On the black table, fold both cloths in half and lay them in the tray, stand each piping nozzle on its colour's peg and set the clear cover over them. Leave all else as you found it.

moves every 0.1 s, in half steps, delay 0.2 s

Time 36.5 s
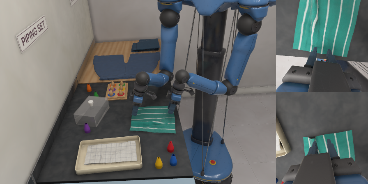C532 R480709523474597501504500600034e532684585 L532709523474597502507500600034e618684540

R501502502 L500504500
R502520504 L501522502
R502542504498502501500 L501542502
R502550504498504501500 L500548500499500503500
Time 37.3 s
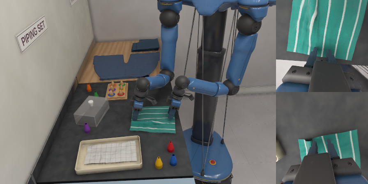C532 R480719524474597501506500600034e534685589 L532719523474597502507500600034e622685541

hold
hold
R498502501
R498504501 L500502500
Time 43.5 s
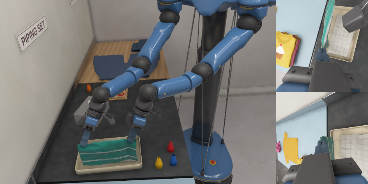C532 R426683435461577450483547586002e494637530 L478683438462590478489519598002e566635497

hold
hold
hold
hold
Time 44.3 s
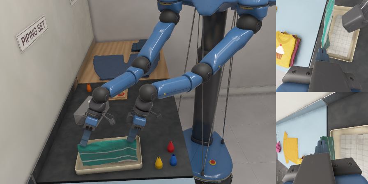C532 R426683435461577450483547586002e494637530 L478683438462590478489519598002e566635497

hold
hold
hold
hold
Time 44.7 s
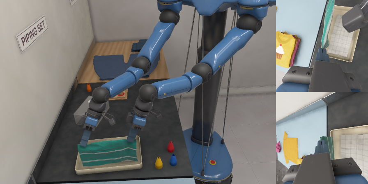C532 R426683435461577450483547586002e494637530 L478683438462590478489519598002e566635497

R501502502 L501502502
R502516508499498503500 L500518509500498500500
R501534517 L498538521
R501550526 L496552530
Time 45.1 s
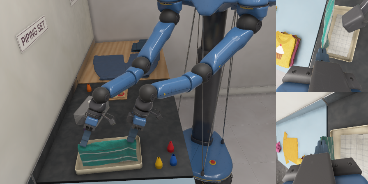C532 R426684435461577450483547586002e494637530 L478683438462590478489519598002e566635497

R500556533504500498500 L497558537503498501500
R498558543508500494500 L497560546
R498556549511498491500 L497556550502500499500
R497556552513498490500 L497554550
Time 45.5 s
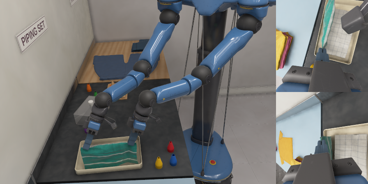C532 R426695441462578451483546587002e495644535 L477695445462590479488518598002e567640501

R495556551513500490500 L497554550499500498500
R497556550515500489500 L497556550501500497500
R498554549514500491500 L495554551
R498546547512500492500 L498546547
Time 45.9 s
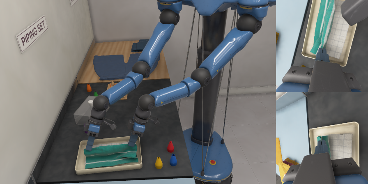C532 R425708452468585459485538591002e493647539 L476708457463591479488517598002e568647507

R499540545510500493500 L499536545499500498500
R497524541508500494500 L499526540
R497514537505500496514 L497516537502500499514
R499508522 L498506521
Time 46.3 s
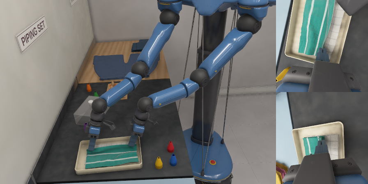C532 R425718462474590466487531594002e491649541 L476718467465591480489517598002e568650512

L499502507500500500500
hold
hold
hold
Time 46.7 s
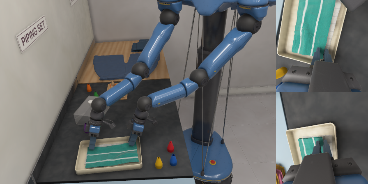C532 R424719466475591467488530594016e492652544 L475719471465591480489517598016e568652515

R501496502 L501496502
R500486504 L501486506
R499474507 L500474509
R500460504 L501460506
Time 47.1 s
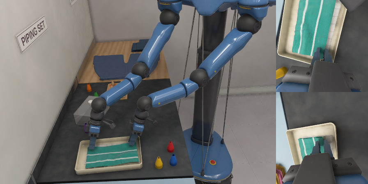C532 R425719466475591467488530594016e492652544 L475719471465591480489517598016e568652515

R501448502 L502448504
R500434500 L501434502
R500428500 L500428500
R500440500 L500440500
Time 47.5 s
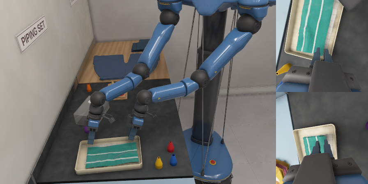C532 R424709467475591467488530594016e493654546 L475709472465591480489517598016e569654516

R501460502 L500460500
R500480500 L500480500
hold
hold
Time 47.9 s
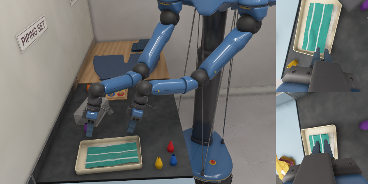C532 R424698467475591467488530594016e492654546 L475697472465591480489517598016e569653516

R500498500
R501498502502498499540
R497500512504488500540 L500498500
R493504523505476502540
R490508531507470501535
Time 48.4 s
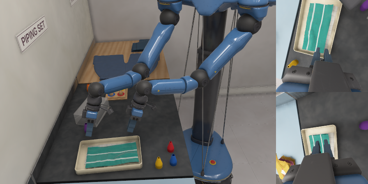C532 R424697467475591468487530595016e492653545 L475697472465591480489517598016e569653516

R489506534507468501500
R488506536507466501500
R490508535508464503500
R489508534508464503500
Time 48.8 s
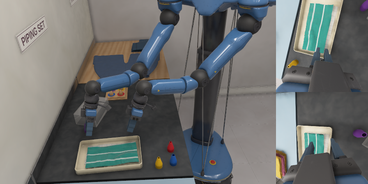C532 R422699473481593468467525591058e490654548 L475697472465591480489517598016e569653516

R489506534508466503500
R488506536509466505500
R488506536507466506500
R487506534506466504500
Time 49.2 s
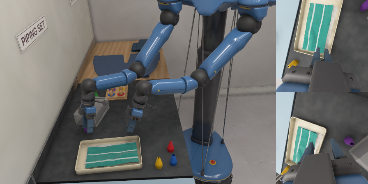C532 R420700481488594469443519580058e487654552 L475697472465591480489517598016e569653516

R487506534507466506500
R488506536507466506500
R487506534505464506500
R487506534505464506500
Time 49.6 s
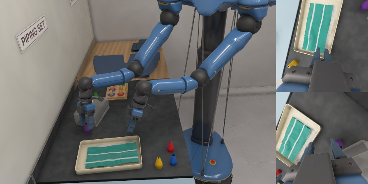C532 R417702489492595471423512563058e484654555 L475697472465591480489517598016e569653516

R487508534505466506500
R487506534505466506500
R487506534503466507500
R488506532503470507500
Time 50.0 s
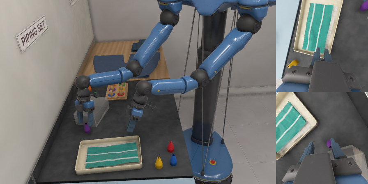C532 R414704496495596473409506541058e482654558 L475697472465591480489517598016e569653516

R490504527503474505500
R494500516502484504500
R498500505
hold
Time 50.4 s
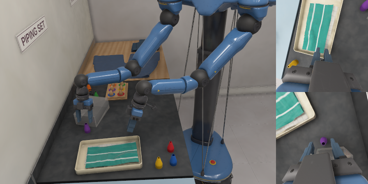C532 R411705503496597474402501518058e481655561 L475697472465591480489517598016e569653516

hold
hold
hold
R498512496
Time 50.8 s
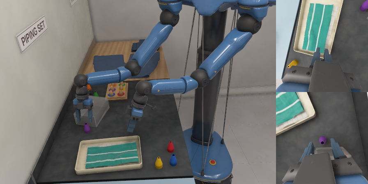C532 R411705504496597475401500516058e481655561 L475697472465591480489517598016e569653516

R497528493
R497546493
R497556495
R498552496
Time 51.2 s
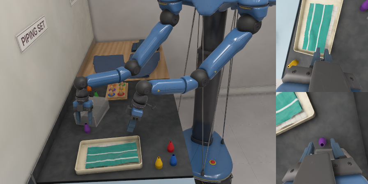C532 R410709503496597475401500516058e480654560 L475697472465591480489517598016e569653516

R500540500
R501530502
R501524502
R500512500
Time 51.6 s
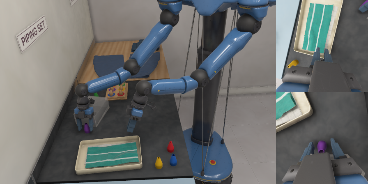C532 R410720502496597475401500516058e479653560 L475697472465591480489517598016e569653516

R500504500
hold
R500498500500498500471
hold
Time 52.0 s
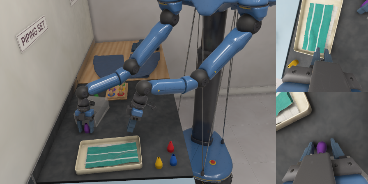C532 R410723502496597475401500516058e479652559 L475697472465591480489517598016e569653516

hold
R501500502
hold
hold
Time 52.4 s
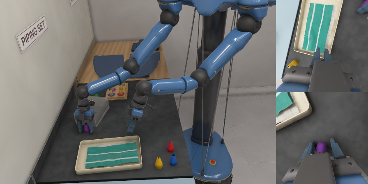C532 R410723502496597475401500515048e479652559 L475697472465591480489517598016e569653516

hold
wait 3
R500478500
R500452500
R502424499
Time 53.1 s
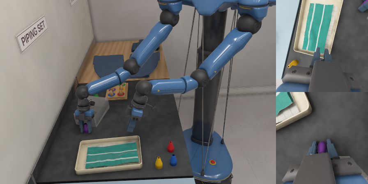C532 R410722502496597475401500515034e479652559 L475697472465591480489517598016e569653516

R502404499
R502396499
R500400500
R500420500
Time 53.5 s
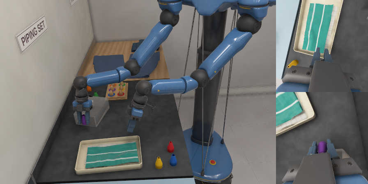C532 R410705502496597475401500515034e480654560 L475697472465591480489517598016e569653516

R500446500
R500472500
R500490500
hold
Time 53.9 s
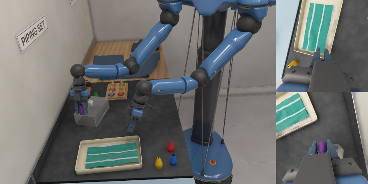C532 R410689502496597475401500515034e478651559 L475697472465591480489517598016e569653516

hold
B497500495
B488499482
B476498464
B465497449
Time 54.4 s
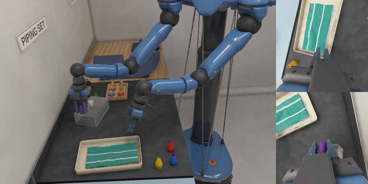C532 R410689503496597475401500516034e478651560 L475697473465591481489517598016e568653516

B459497442
B459497442
B466498449
B476499463
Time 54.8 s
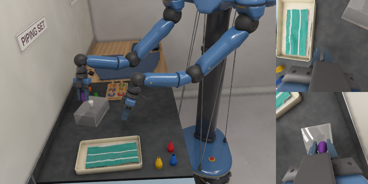C532 R406689542493597476404500530034e481651588 L466698503462592486503516599016e565653533

B489500482
B500497490
B506489479
B506478461
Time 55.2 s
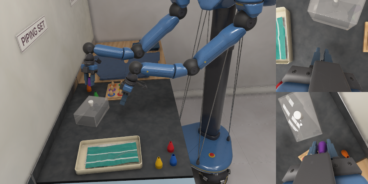C532 R408688576490596476409500540034e488651612 L463696530461591489514517597016e564653547

B506470447
B505467440
B505468442
B505473452
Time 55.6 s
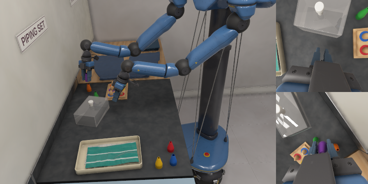C532 R398689598487597479413500550034e481651628 L447698547460591495524516596016e550653556

B504483468
B501494485
hold
hold
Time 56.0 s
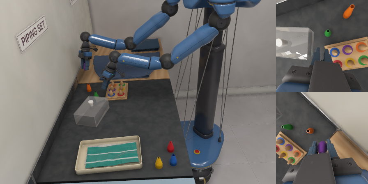C532 R388690640485597479422501562034e475651655 L429697581460592500538517591016e533653572

hold
hold
hold
hold
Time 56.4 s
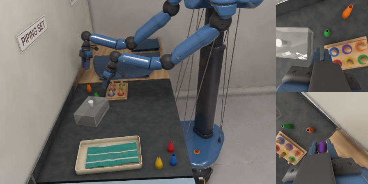C532 R389688639484597480422500562034e476651655 L431697580459591501539517591016e533653572

hold
hold
hold
R512514494500502500500 L512500484500500497500
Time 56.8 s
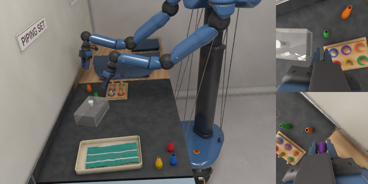C532 R388689640484597480422500563034e476651655 L430697581460591500539517591016e533653573

R522534486500506500500 L524500466499500494500
R536554477500510500500 L539502442500498490500
R549562466500514500500 L552502424499498487500
R563556456500518500500 L558500416500498486500
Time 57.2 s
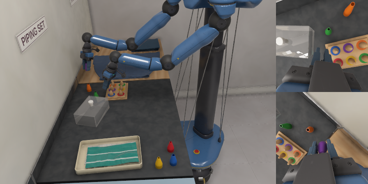C532 R391693638484597480423500564034e478654654 L432697577461592500539516591016e534655571

R574540452500520500500 L560500415500500486500
R580520449500522500500 L559500417499500487500
R584504447500522500500 L559502417498498486500
R584498447500522500500 L558500416499498484500
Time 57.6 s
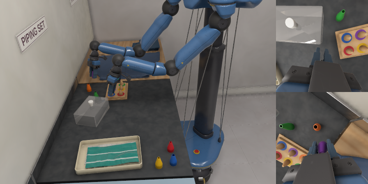C532 R404704629481597483432500574034e492667650 L444697560471596500540512591016e539660563

R583496446498524499500 L558502416499498484500
R580498446498522499500 L556500415499498484500
R576502451501520498500 L558500416499498484500
R561504460501516498500 L556500417499498487500
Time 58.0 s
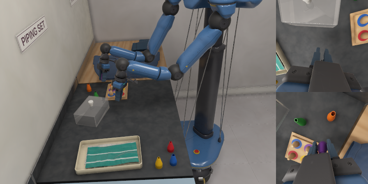C532 R422704617478596486447500585034e508676647 L457698541481598499540509591016e544664555

R541504473498512499500 L553502422499500487500
R521502488 L541500439498500489500
L528498461499498492500
L514498480
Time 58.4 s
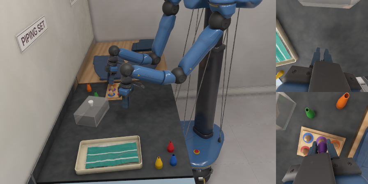C532 R436705609477597489458500591034e517679645 L470698523491600499540505592016e547665547

hold
hold
hold
hold
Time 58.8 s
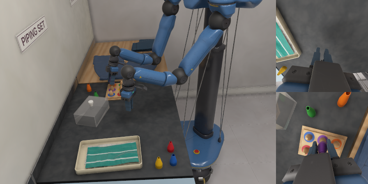C532 R437705608477597489458501591034e518680645 L473698517495600498539504592016e547665545

R500520500
R502540501502502501500
R503544502
R502538501
R502532501
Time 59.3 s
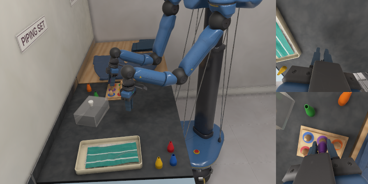C532 R437710608476597489459500591034e519680646 L473698517495600498539504592016e547664545

R503528502501500498512
R503518502
hold
hold
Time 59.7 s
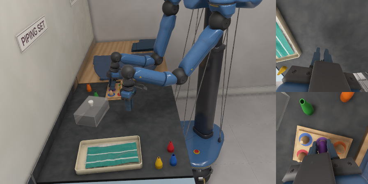C532 R436716608475596489459500591034e521681646 L473698517495600498539504592016e547664545

hold
hold
hold
hold
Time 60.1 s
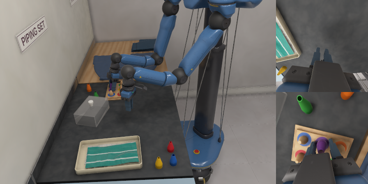C532 R437718609476597490459500591046e521681647 L473698517495600498539504592016e547665545

hold
R500478500
R500454500
R500428500
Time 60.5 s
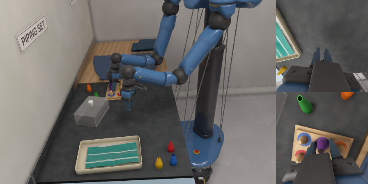C532 R437718609476597490459500591046e521681646 L473698517495600498539504592016e547664545

R496414502500500500512
R471428506500502500500
R442456513500506500500
R420488516498508499500
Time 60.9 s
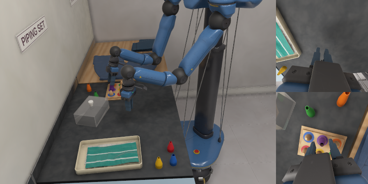C532 R437703609476597490459500591046e517679645 L473698517495600498539504592016e547664545

R404512518498510499500
R400520520500510500500
R402520521502510501500
R403520519502512501500
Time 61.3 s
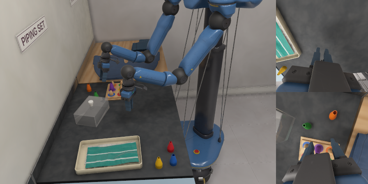C532 R420699612476597490464501593058e504673642 L473698517495600498539504592016e547664545

R410520517499510502500
R428514515499508502500
R450510511499506502500
R475506504
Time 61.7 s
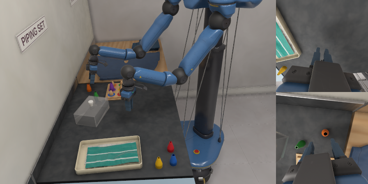C532 R399704616476597493472500596058e489662642 L473698517495600498539504592016e547664545

hold
hold
hold
R502522501502500501500
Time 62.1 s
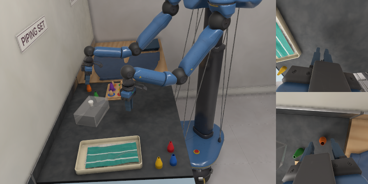C532 R392705617476597493474501597058e483657642 L473698517495600498539504592016e547664545

R503546502
R503562502
R502564501
R502554501
